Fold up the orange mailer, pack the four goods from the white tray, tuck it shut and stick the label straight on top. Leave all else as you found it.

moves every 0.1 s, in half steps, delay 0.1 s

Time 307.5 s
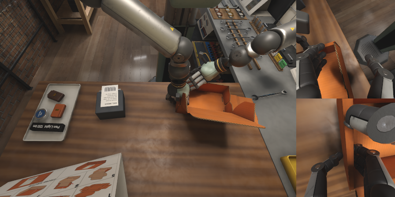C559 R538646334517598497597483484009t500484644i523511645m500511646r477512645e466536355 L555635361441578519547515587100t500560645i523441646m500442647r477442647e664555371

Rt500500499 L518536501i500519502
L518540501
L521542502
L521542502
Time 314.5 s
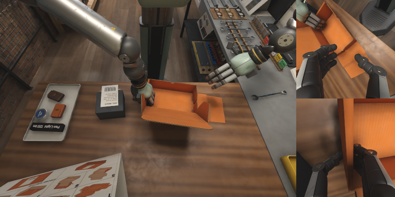C559 R499646333517599498598483488004t500486645i523509646m500508646r477508646e427535355 L574612341446584499570546554042t500531645i523472646m500472646r477471646e654536400

R480500485500486500500m500492496r500495498 L523518492462542493500t500495500i500504500m500504500r500504500
R481500487500486500500 L510510493478526495500i500504500m500504500r500504500
R484498490500488500500 L500502500492508497500i500501500m500501500r500501500
R490498493500492500500 Lt500499500
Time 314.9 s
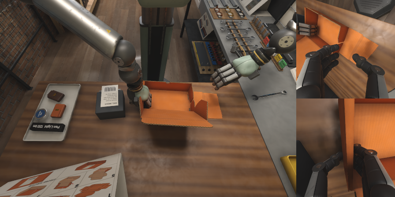C559 R496646330517599500598483497004t500486645i523509646m500508646r477508646e426534356 L579616340448585493581552526033t500526645i523476646m500476646r477475646e656537405

R492498497500494500500 Lt500499500i500501500m500501500r500501500
L499498503500500500500t500494499i500503500m500503500r500503500
R498498501 Lt500500501i500499500m500499500r500499500
Lt500496499i500502500m500502500r500502500
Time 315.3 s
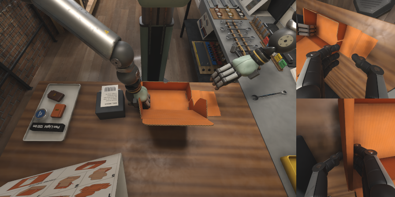C559 R494646329517599501599483502004t500486645i523509646m500508646r477508646e425534356 L578616340448585493582552525028t500523644i523477646m500477646r477477646e657537405

Lt500502500i500499500m500499500r500500501
Rt500509497i500495499m500494498r500496499 L498498501r500501500
Rt500503499i500498499m500498499r500499499 L500500500495506498500
R501496502t500499500i500501500m500501500r500501500 L501504497488514497500
R501494502 L503504497486516498500
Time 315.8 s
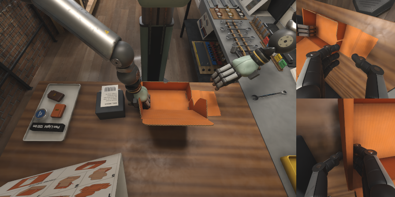C559 R494646329517599501599483502006t500485645i523510647m500509646r477509647e425534356 L579616339449585492583552521030t500524644i523477646m500477646r477477646e656537405

R501490502t500499500i500501500m500501500r500501500 L503504497488514497500
R501480502498500501500i500501500 L503504497488514497500
R501468502499500503500t500497500i500503500m500503500r500503500 L503504497488514497500
R501454502500500509500t500493500i500508500m500508500r500508500 L504504498490510498500
